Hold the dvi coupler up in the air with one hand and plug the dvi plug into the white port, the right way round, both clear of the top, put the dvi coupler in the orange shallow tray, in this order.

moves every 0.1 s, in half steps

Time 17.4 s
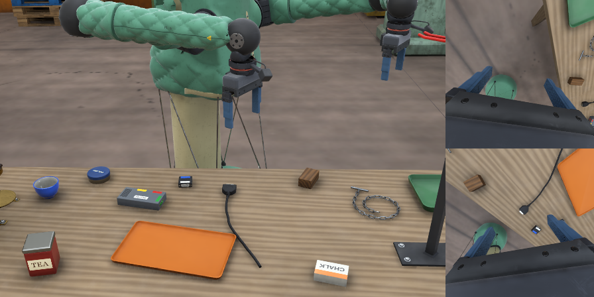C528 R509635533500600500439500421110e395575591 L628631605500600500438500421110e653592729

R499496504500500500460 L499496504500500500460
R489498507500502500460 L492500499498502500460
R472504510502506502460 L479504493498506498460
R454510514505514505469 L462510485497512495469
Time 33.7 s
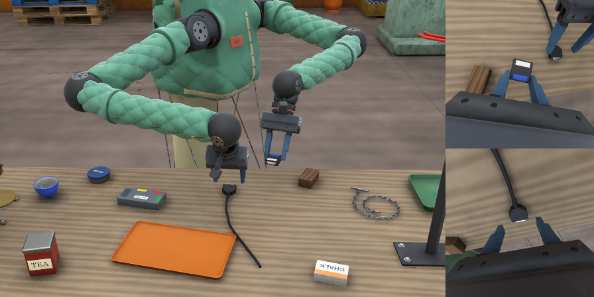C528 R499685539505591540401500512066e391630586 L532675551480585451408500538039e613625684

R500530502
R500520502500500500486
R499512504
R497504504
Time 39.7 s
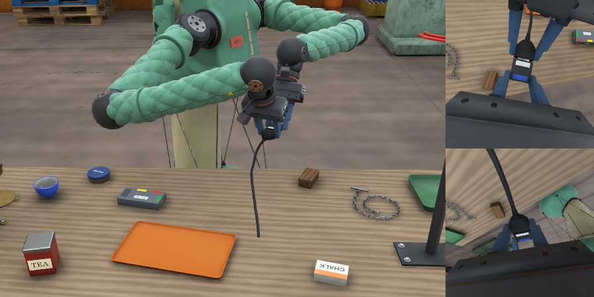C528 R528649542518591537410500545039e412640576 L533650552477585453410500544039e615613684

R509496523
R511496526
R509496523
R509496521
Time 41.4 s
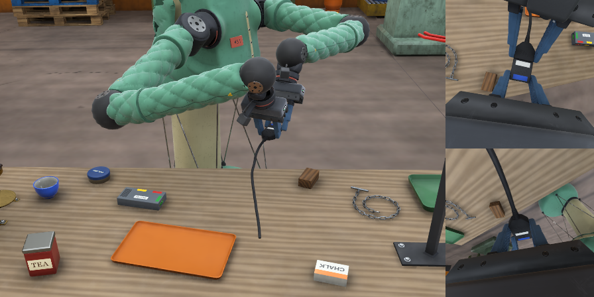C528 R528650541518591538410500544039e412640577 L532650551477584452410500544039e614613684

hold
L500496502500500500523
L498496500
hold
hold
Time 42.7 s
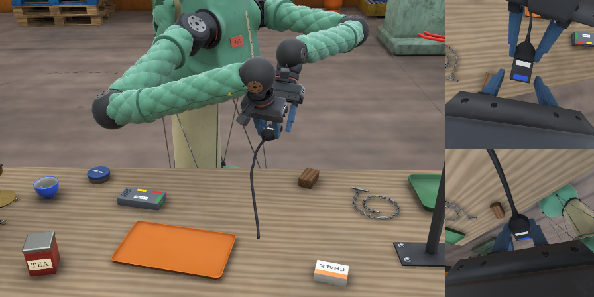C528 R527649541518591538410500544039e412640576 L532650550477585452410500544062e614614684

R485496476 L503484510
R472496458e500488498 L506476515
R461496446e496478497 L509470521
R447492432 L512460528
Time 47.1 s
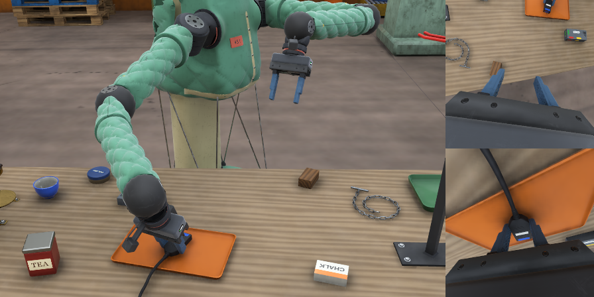C528 R465690472518592536410500544039e416636574 L539635564477585452410500544062e625605693

hold
hold
R499498504500500500521
hold
hold
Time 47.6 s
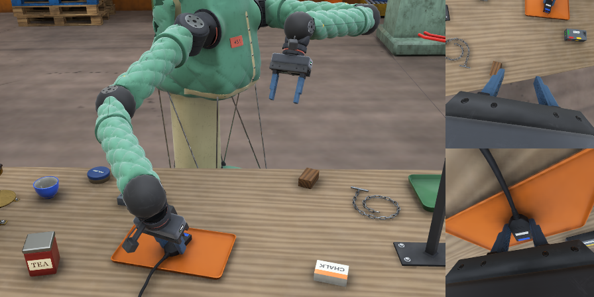C528 R465690472518592536410500544045e416636574 L539635564477585452410500544062e625605693

R499496504
hold
hold
R499488504
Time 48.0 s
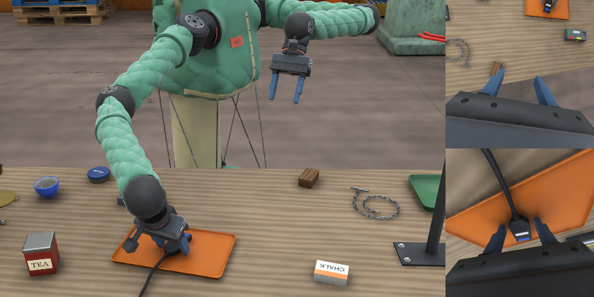C528 R465690472518591536410500544060e416636574 L539635564477585452410500544062e625605693

R499476504
R498458502
R498444502
R498430500
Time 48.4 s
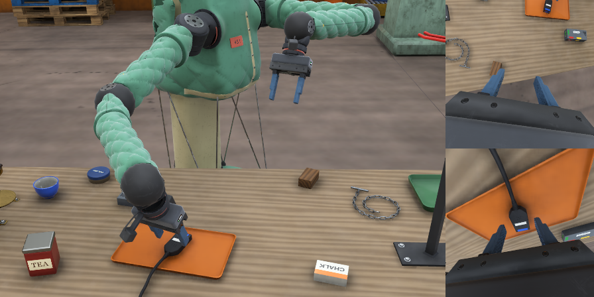C528 R465682472518591536410500544060e416634574 L539635564477585452410500544062e625605693

R496422497
R495426495e543480484
R497438495
R496452497
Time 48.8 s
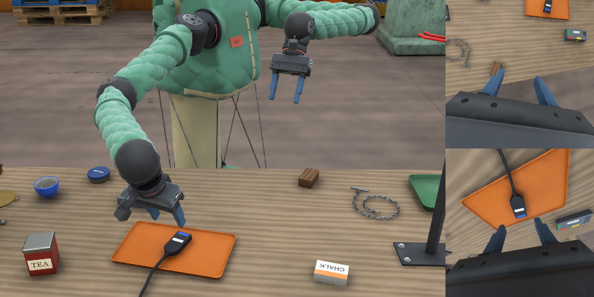C528 R464667470518592536410500544060e418629573 L539635564477585452410500544062e625605693

R498470500
R498482502
hold
hold
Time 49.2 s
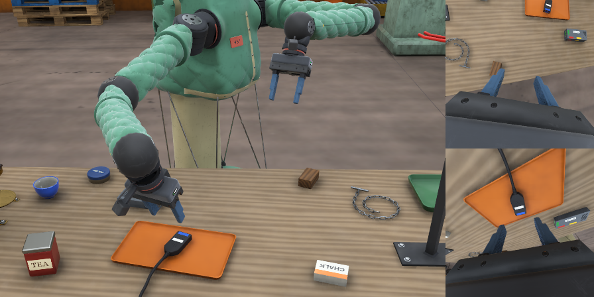C528 R464665470518591536410500544060e420628572 L539635564477585452410500544062e625605693

hold
hold
hold
hold
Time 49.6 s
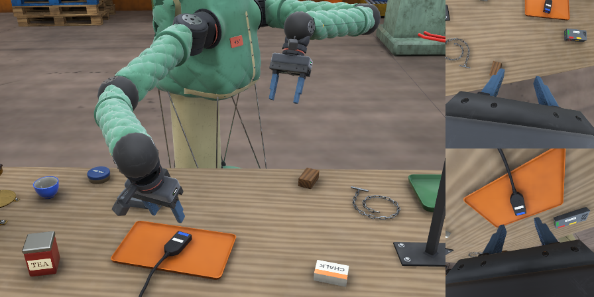C528 R464665470518591536410500544060e420628572 L539635564477585452410500544062e625605693

hold
hold
hold
hold
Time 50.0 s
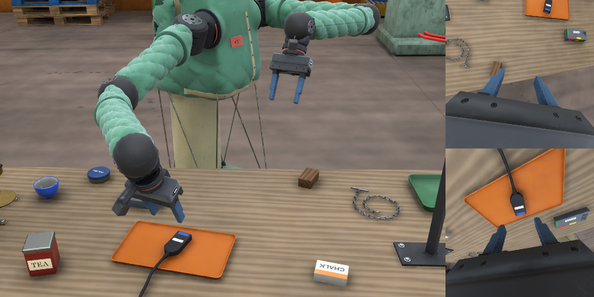C528 R464665470518591536410500544060e420628572 L539635564477585452410500544062e625605693

done
